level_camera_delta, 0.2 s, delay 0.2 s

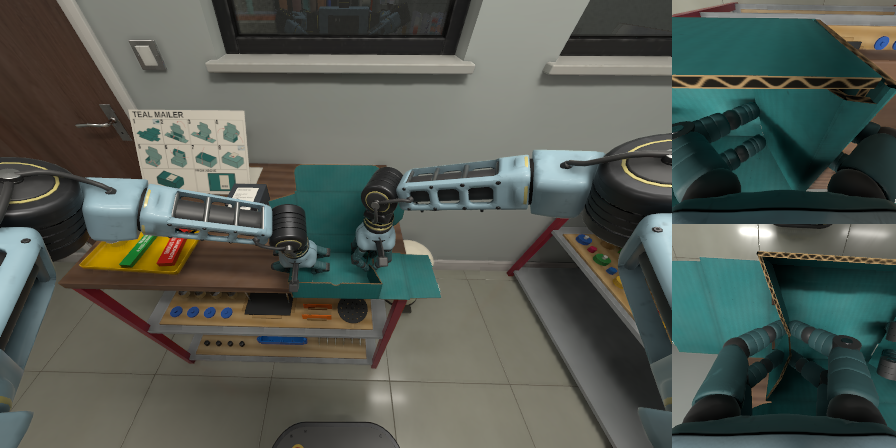R 85 491 348, -1 100 2, -100 -1 -4, 0, tips 19 -2 129, 19 11 128, -19 7 128, -19 -7 128. L -84 527 359, 1 96 29, -100 0 2, 41, tips 19 28 112, 19 -29 113, -19 -27 111, -19 27 111. Base. Head 0 46. Camera 1292, 0 72 70, 100 0 0

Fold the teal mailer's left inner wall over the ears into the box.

R500506501499500500500t501511494i500486493m500487494r500513494 L494505502500500500501t500500500i500499501m500506498r500501501 B500500500
